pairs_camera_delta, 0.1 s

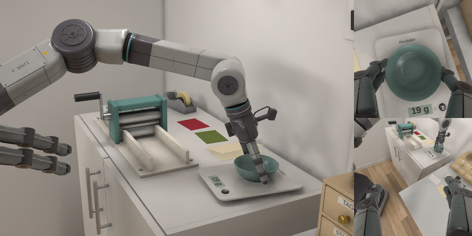R -207 54 496, 22 34 91, 97 -11 -20, 126, tips 0 -75 146, 12 74 147, -12 74 147. L 198 116 1030, 35 86 36, 5 37 -93, 98, tips 0 60 146, 12 -56 146, -12 -54 147. Camera 496, -1 -94 -33

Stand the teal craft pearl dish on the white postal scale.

R: position x=+0 y=+0 z=+0 rotation rx=+0.0 ry=+0.0 rz=-0.1 | L: position x=+0 y=+0 z=+0 grip=-13 thumb thumb_x=+0 thumb_y=+1 thumb_z=+0 index index_x=+0 index_y=-1 index_z=+0 middle middle_x=+0 middle_y=-1 middle_z=+0
